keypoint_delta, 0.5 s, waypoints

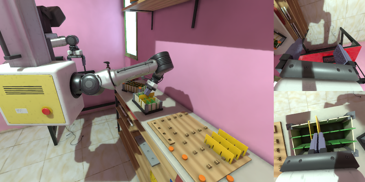R 73 444 930, -52 82 -25, -43 0 90, 2. L -470 220 1011, 0 100 0, -100 0 0, 94. Base. Camera 557, 0 41 91, 100 1 0

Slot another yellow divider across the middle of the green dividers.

R499512501500501502504501494 L500500500500500500500500500 B500500500
